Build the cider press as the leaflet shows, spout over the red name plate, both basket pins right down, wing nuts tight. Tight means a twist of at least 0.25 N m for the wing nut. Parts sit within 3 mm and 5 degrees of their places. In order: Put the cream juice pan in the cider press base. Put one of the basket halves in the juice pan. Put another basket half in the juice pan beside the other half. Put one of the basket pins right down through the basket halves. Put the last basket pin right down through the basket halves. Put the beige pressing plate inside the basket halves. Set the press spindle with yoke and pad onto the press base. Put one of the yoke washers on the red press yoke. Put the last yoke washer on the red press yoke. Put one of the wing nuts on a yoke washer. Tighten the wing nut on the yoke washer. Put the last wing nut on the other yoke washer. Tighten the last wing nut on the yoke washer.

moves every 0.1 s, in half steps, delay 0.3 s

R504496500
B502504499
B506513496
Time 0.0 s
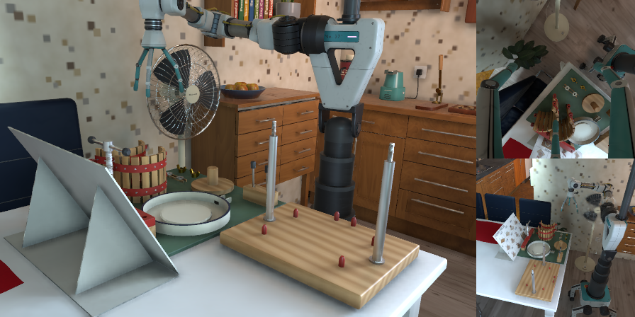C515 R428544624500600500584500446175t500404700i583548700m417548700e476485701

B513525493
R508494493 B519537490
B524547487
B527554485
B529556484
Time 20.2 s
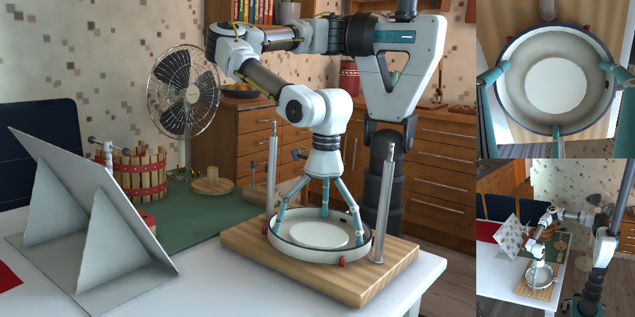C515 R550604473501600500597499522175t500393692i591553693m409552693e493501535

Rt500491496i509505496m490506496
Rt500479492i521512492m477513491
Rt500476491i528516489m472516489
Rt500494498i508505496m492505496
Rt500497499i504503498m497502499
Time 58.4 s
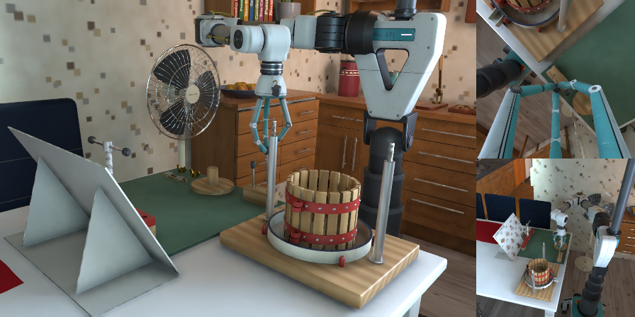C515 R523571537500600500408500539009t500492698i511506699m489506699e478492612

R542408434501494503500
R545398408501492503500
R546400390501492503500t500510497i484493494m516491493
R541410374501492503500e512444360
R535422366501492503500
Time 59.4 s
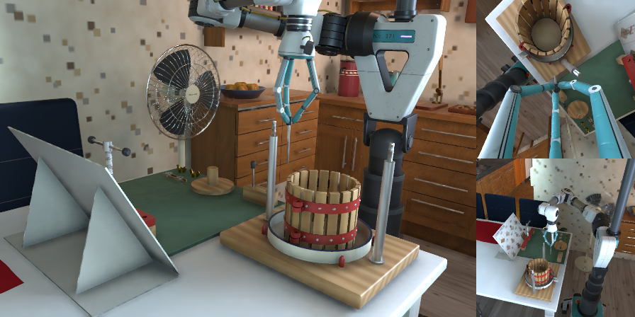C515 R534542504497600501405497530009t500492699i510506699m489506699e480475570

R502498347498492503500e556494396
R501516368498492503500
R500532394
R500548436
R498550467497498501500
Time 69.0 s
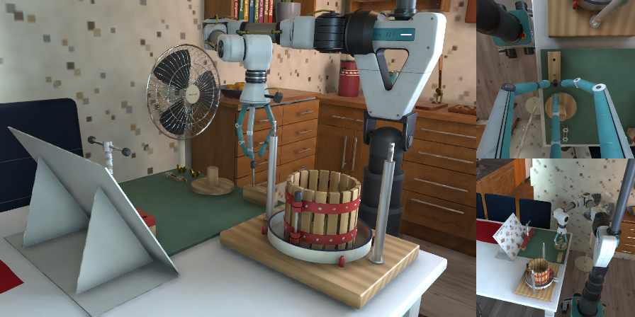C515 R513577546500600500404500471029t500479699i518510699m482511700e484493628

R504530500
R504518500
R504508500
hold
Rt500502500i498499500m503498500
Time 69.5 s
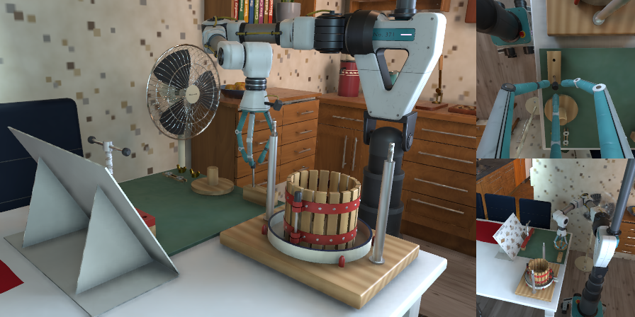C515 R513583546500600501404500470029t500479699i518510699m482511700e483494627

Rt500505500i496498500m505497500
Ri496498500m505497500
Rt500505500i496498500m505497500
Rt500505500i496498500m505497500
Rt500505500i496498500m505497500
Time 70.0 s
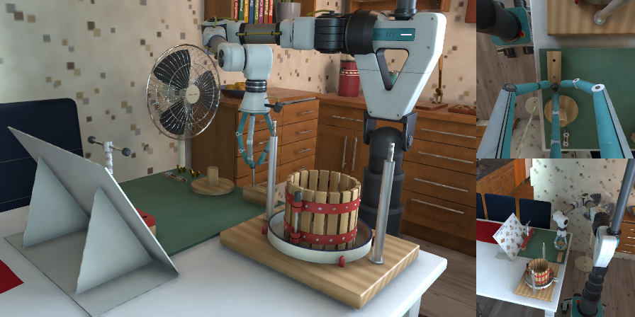C515 R513583546500600501404500470022t500482699i516509699m486509700e483495626

Rt500505500i496498500m505497500
Rt500501500i498499500m503498499
Rt500505498i492495497m508495496
Rt500510496i487492494m514491493
R502496501t500513495i484491493m516490493
R503482499m515491493
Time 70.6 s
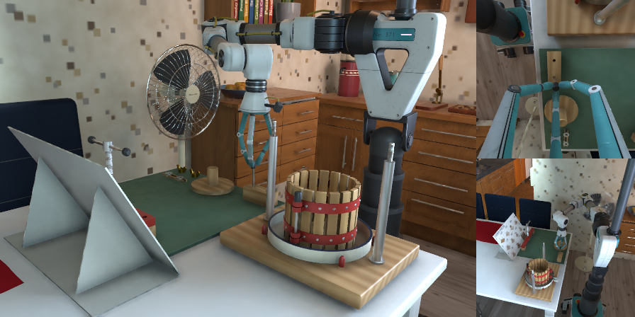C515 R513583546500600501404500470012t500488700i512507700m490506701e483495626

R503464499
R503450499t500511496
R502444501i485490493
R504446500
R503452499
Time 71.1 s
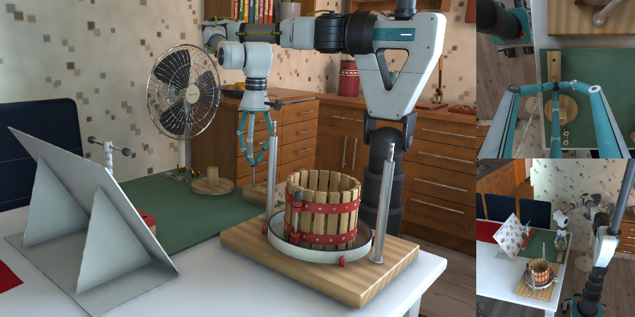C515 R513581545500600500404500471009t500489699i511507699m492505699e483494627

R503468499
hold
hold
hold
hold
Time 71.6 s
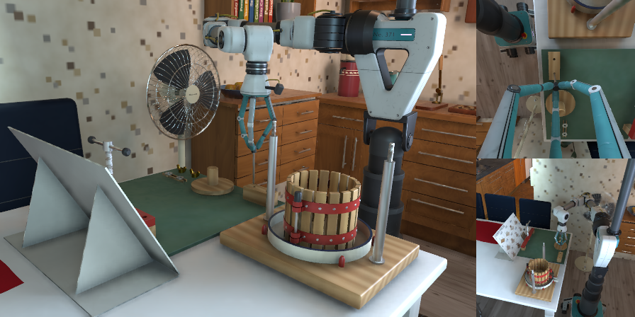C515 R513571545500600500404500470009t500489699i511506699m492505699e483492628

R514478492500496500500e498490496
R525458480500490500500e490484481
R547432458499482502500e478470442
R566422436499478502500
R588422414497474501500
R600432400497472501500m514492494
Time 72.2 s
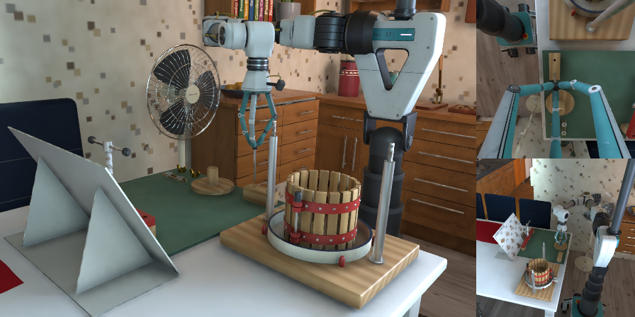C515 R514568544500600500405500468009t500489699i511506699m492505699e483491626

R609444392497470501500
R612450387497470501500e503458316
R613456385497470501500e523454318
R612458387497472501500e537456328
R611460388497472501500e549462340
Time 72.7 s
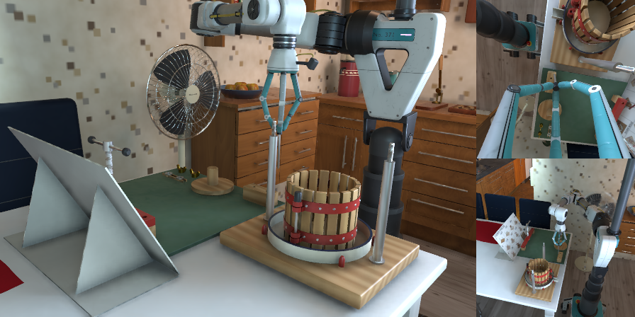C515 R531553526499600499413498451009t500489699i511506699m492505699e476482594

R607462393497472501500e557470355
R594472406497476501500e557480378
R577488424497480501500e547490409
R553512452
R529530473498492499500
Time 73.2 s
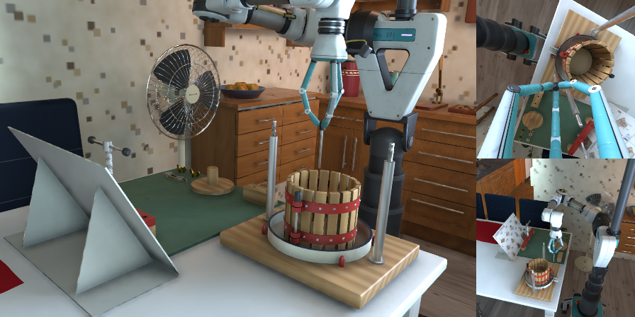C515 R554544501498600498425497433009t500489699i511506699m492505699e485472554

R512528491
hold
hold
hold
hold
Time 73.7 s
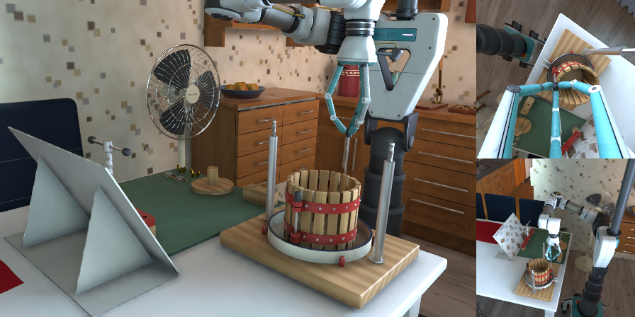C515 R565546490498600497432496426009t500489699i511506699m492505699e492473540

R503500502
R502504504497502501500
R502510504
R502512504
R502512501
R503512499i485489493m514493494
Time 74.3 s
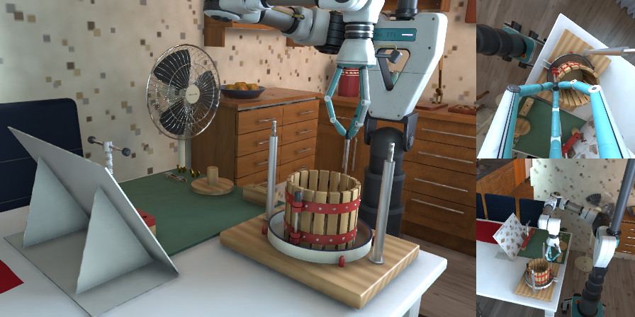C515 R565547490498600496432496426009t500489699i511506699m492505699e492473540

R503512499
R504514500
R504514500
R503512502
R502512501
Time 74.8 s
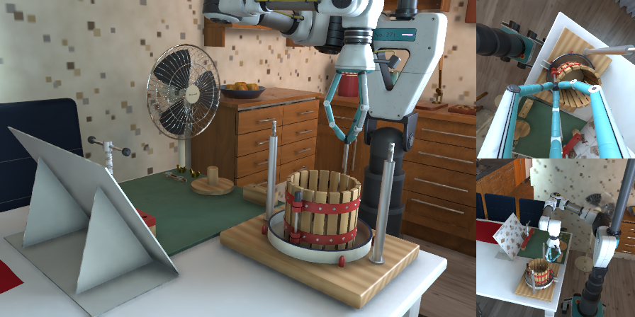C515 R565550490498600495432495427009t500489699i511506699m492505699e492475540

R502512501
R503512499
R503512499
R504512500
R504512500
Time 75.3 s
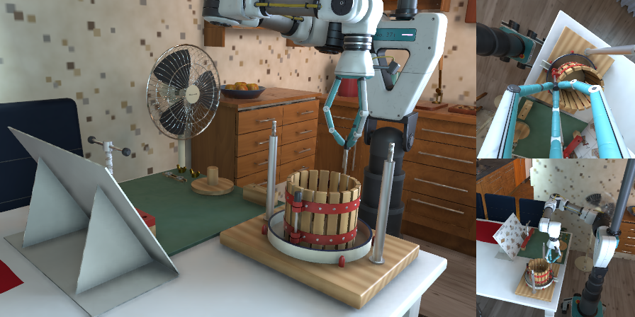C515 R565554491498600496432495427009t500489699i511506699m492505699e491477540

R503512502
R502512501
R502514501
R503514499
R504512500
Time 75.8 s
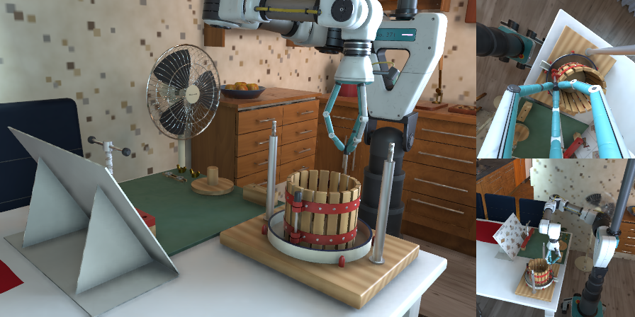C515 R565557490498600495432495427009t500489699i511506699m492505699e491478540

R504512500
R504512500t501511496i484490493m513492495
R502512501
R503512499
R502512501
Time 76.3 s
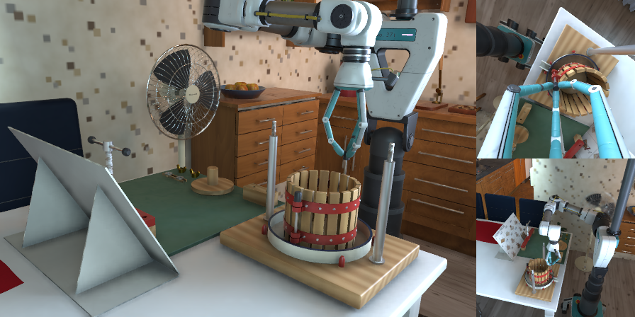C515 R565560490498600496432495427009t500489699i511506699m492505699e491480539

R503512502
R503512502
R503512499
R503514499
R503514499
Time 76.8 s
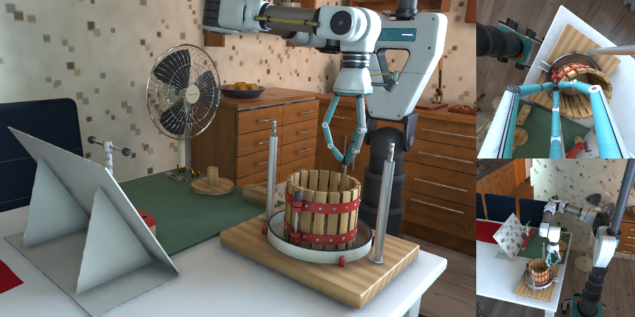C515 R565563490498600495432495427009t500489699i511506699m492505699e491482539

R502512501
R503512502
R503512502
R504512500
R503512499
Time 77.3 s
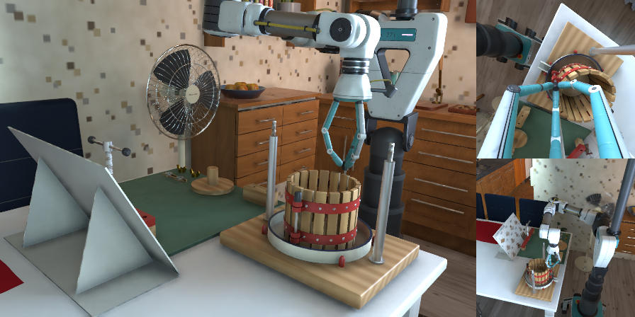C515 R565566490498600495432495427009t500489699i511506699m492505699e491484539

R503512499
R503512499
R503510499
hold
hold
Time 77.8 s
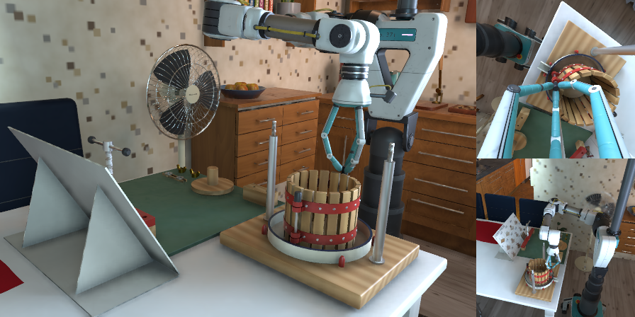C515 R565569490498600496432495427009t500489699i511506699m492505699e491486538

hold
R503498502t501509497i488492495m509494497
Rt500503499i496497498m503498499
Rt500499500i501500500m499500500
Rt500499500i501501500m499501500
Rt500498500i501501500m499501500
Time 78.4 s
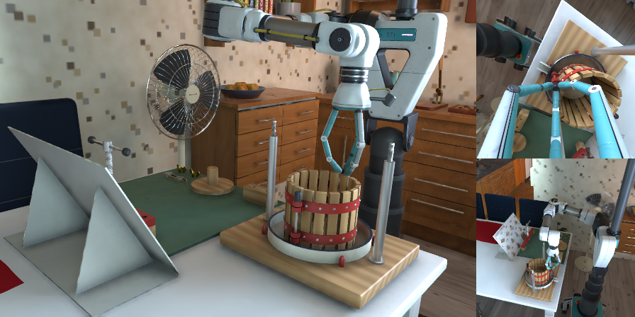C515 R565571490498600495432495427010t500489699i511506699m492505699e491486538

Rt500498500i502501500m498501500
hold
Ri501500500m497502500
hold
Ri499500500
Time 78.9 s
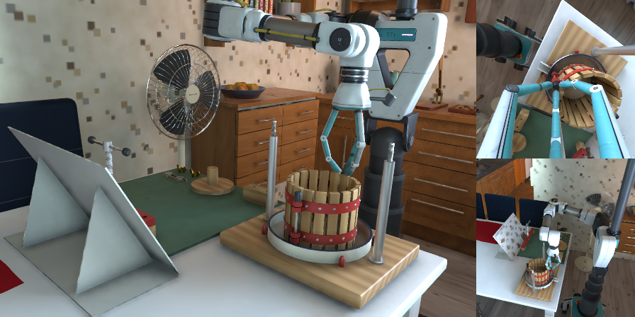C515 R565571491498600495432495427016t500486699i514508699m489507700e491486538

hold
Rm499501500
hold
Rm498501500
R502496501
R501478503e499482506
R494460506t500499500i501500500m499501500
R479460520
R459472539500502500500t500497500i502501500m499501500
R432492563500504500500i502501500
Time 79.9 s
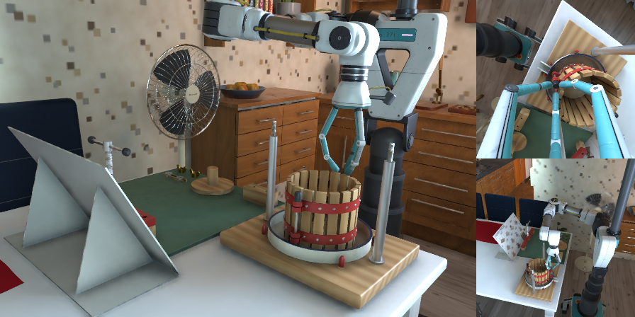C515 R565569491498600496432495427019t500485699i513508699m486508700e491486539

R410508582503506499500t500497500i502502500m498501500
R394518598503506499500t500498500i502501500
R388522604503506499500t500497500i502501500m497501500e450518678
R386522608503508499500t500497500i503501500e462516692
R386522608503508499500t500497500m498501500e480516698
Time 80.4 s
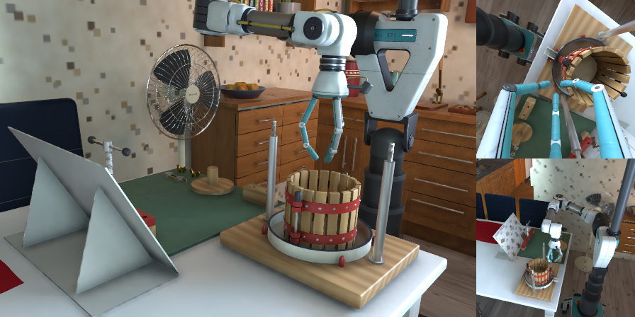C515 R552566502498600496430496429024t500481699i516509700m484510700e483483554

R388524609504508500500t500497500i503502500m498501500e495524699
R385522605504506500500m497502500e513524700
R386520608504506500500t500498500i502502500e532522695
R386522608502508501500t500498500i502501500m497502500
R386522608502508501500t500497500i502501500
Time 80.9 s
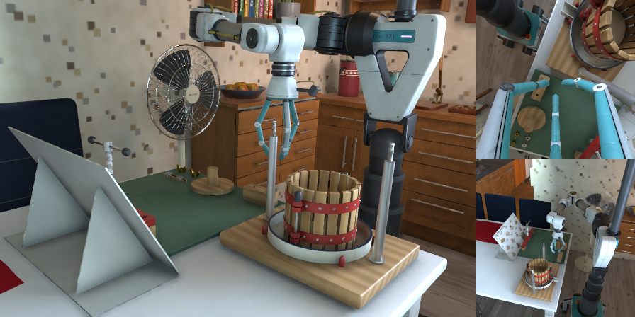C515 R527571526500600497426498432033t500477699i520511700m481511700e476488595

R384522607503508502500i502501500m498501500
R384522607504506500500t500497500i503501500m498501500
R388526604504506500500i503501500m498501500
R402540592502506501500t500498500i502501500m498501500
R421554575502506501500i501501500
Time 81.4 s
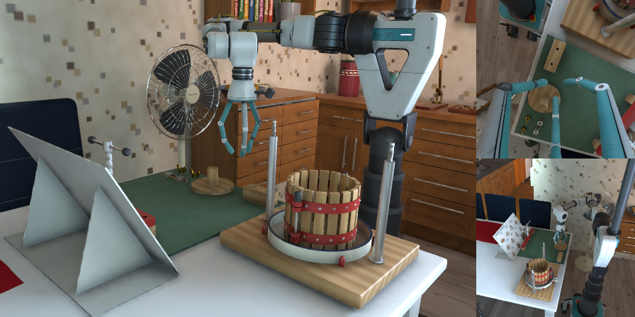C515 R501576549500600498423499436040t500473699i523513700m477513700e486492634

R450560548
R475554525
R492536509
hold
hold
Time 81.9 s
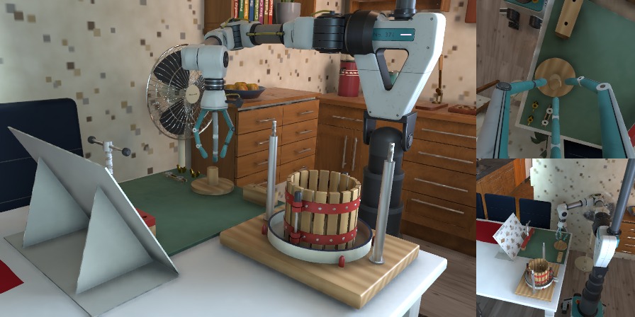C515 R483587566501600500421501439045t500471699i525514700m475514700e497494651

hold
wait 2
R504510498
R504522498
R504530498
R503528499
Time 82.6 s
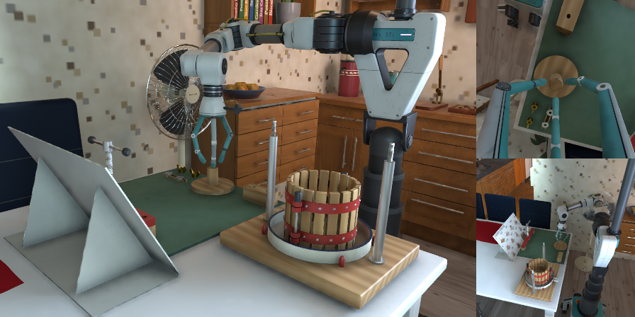C515 R483590567500600500421500439045t500471699i525514700m475514700e497494651

R504518500
R504508500
hold
R503498499t500502500i497498500m503498500
Rt500508500i492496500m508495500
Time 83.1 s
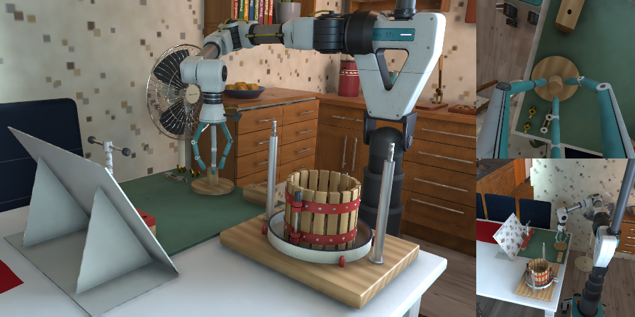C515 R483596566500600500421500439045t500471699i525514700m475514700e496495649

Rt500512500i489494500m511494500
Rt500502500i497498499m503498499
Rt500507498i490494496m511494496
Rt500513495i482489492m519489492
R503496499t500517494i478488491m523487491
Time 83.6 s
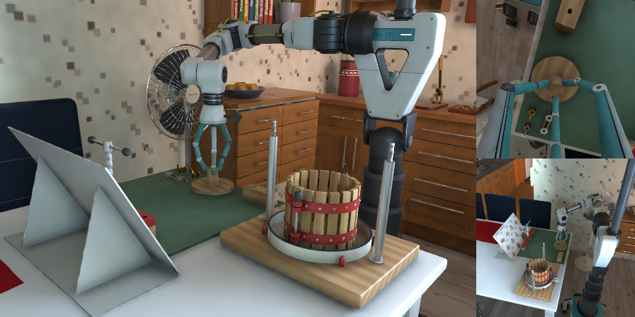C515 R483596566500600500421500439030t500479700i518511700m481511700e496495649

R503484499i478488492
R503470499t500516495m522487491
R503462499i477487491m523486491
R503462502t500516495
R503472502t500517494i476486490m525485489
Ri475485490
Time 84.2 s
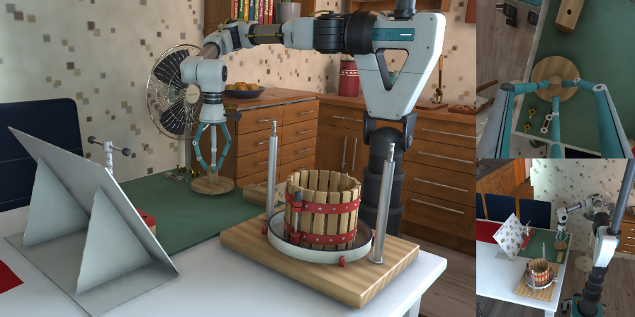C515 R483595566500600500420500439027t500480698i517510699m483510699e496495650

hold
hold
hold
R514476492
R529452482
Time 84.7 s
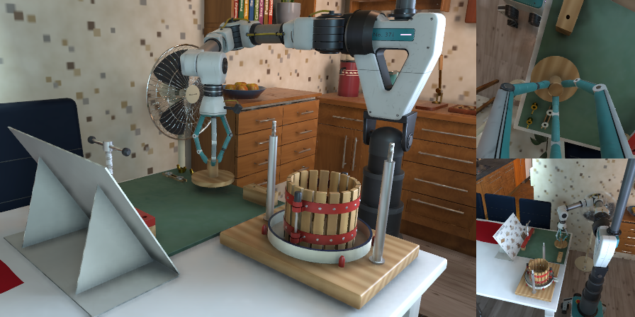C515 R483590566500600500421500439027t500480698i517510699m483510699e497494651

R551416467
R570392457
R589380445
R603382432499500502500
R614396420
R622414410
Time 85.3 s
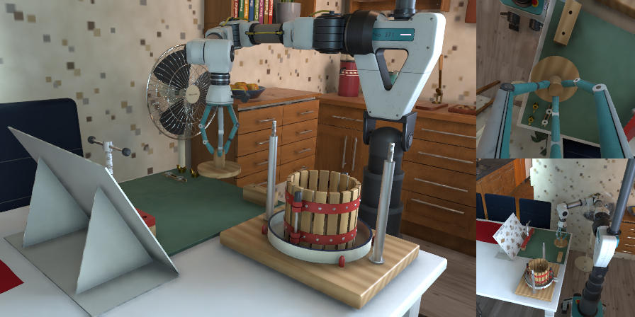C515 R489579562500600500420500439027t500480698i517510699m483510699e496493649

R628434404
R633448398
R635460395
R634464392
R627468386
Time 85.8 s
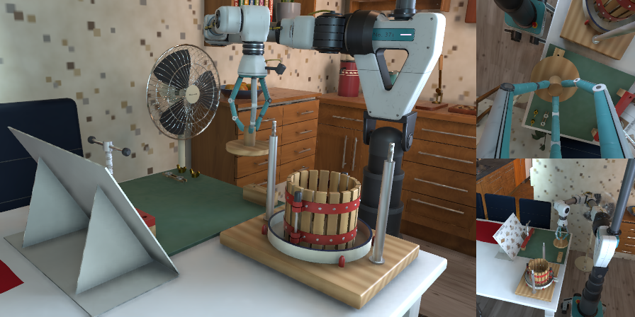C515 R513558544499600499421498439027t500480698i517510699m483510699e483490627

R615472374
R595478361e536402327
R572484348
R543488338
R525496335497500501500t500517495i475487490
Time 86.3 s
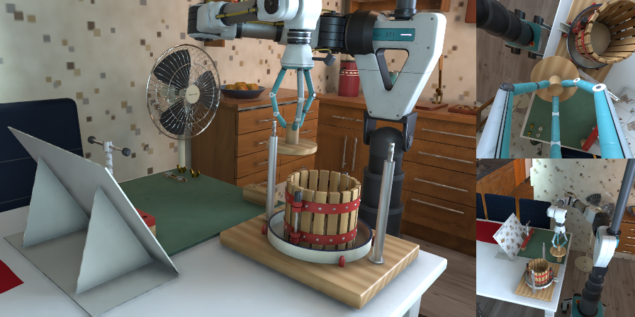C515 R539551520499600500420499439027t500480698i517510699m483510699e477486580

R510502345
R505506365
R504518408496500500500
R501528445
R499526477
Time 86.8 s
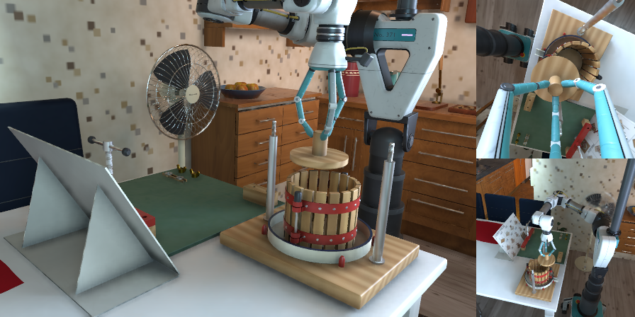C515 R549549486499600501420499439027t500480698i517510699m483510699e488474548

hold
hold
hold
hold
R502506501497500501500
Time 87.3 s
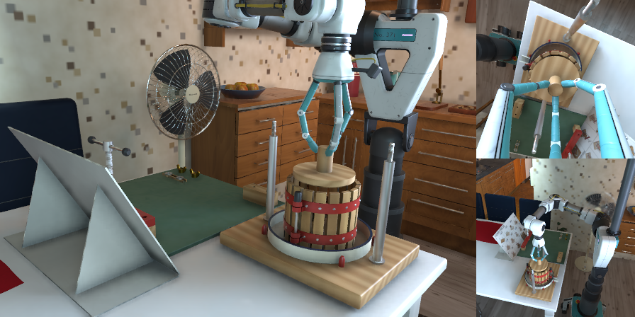C515 R549554473499600499420499439027t500480698i517510699m483510699e492477540

R502518501
R502538504497500501500e495514504
R503554502
R503572502
R504588500
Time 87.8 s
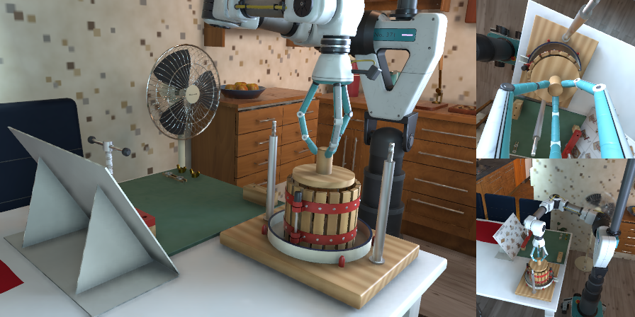C515 R549555473499600498420498439027t500480698i517510699m483510699e491478540

R502598501
R502598501
R502586501
R503572502
R504552500
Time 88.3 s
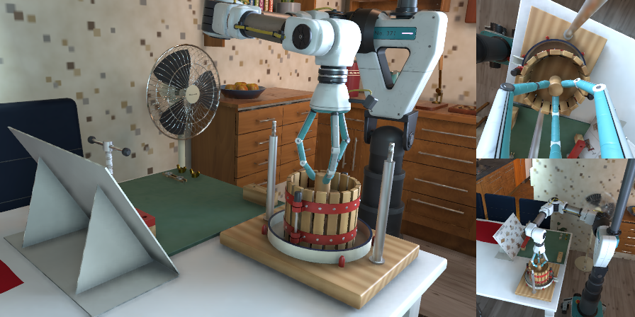C515 R549572473499600498420497439027t500480698i517510699m483510699e491486539

R504536500t500513497i481489493m520489493
Rt500504499i493496498m507496498
R502506501t500499500i501500500m499500500
R502502501t500499500i501501500m499501500
Rt500499500i501501500m499501500
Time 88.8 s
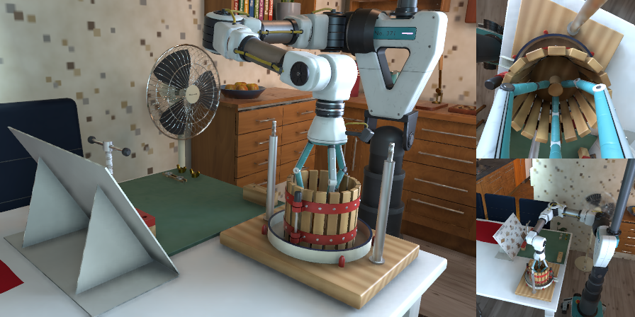C515 R549587473499600497420497439027t500480698i517510699m483510699e492494538

hold
hold
hold
R502474501
R502444501
R503402499e491448511
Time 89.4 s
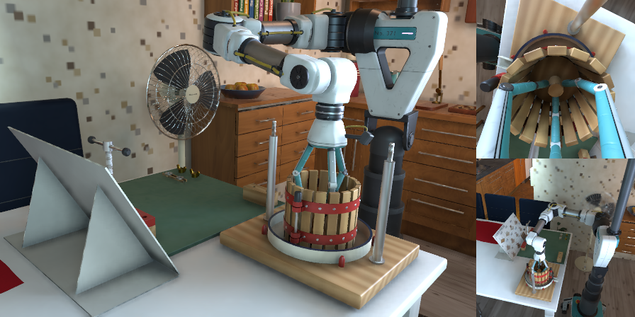C515 R549588473499600497420497439032t500477698i519511699m481511699e491495538

R498378499500504500500i501500500m499500500e492436514
R478378499500516500500t500499500i502501500m498501500e488434525
R451394498501534498500t500498501i503501500m497501500
R408420496501560498500t500497501m498501500
R375438494501584498500
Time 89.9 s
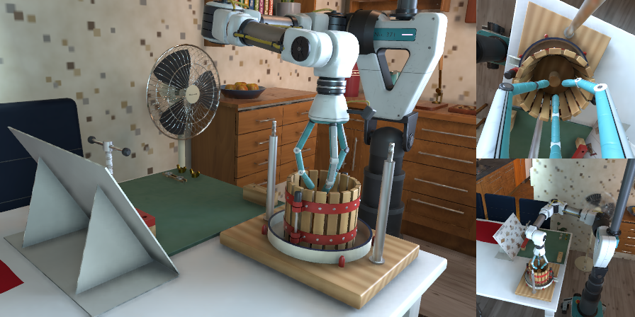C515 R549572472499600497420497440032t500477698i519511699m480511699e491488539

R349452495499600497500
R341456500499606497500t500499500i501501500m499501500
R338462510499608497500
R338466519501610498500e477488570
R338472530501610498500e478490571
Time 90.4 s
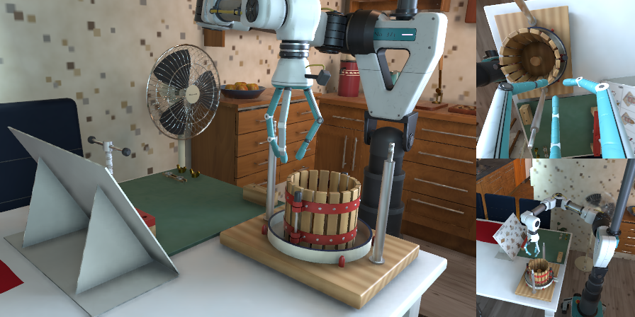C515 R525556472499600497401499490038t500475699i522512699m478512699e485479550

R339476540501610498500t500499500i501500500m499501500e481494565
R342480551500608500500e482498568
R344486557500608500500
R345488559502608501500
R345490559502608501500t500499500i501501500m499500500
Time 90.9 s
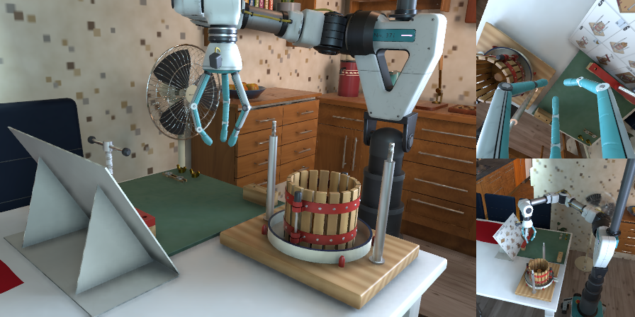C515 R490550477500600498425501566041t500473699i523513699m477514699e480477566

R345488559502608501500
R345488559502608501500
R345488559502608501500
R350492558502604501500t500499500
R368508551502592501500
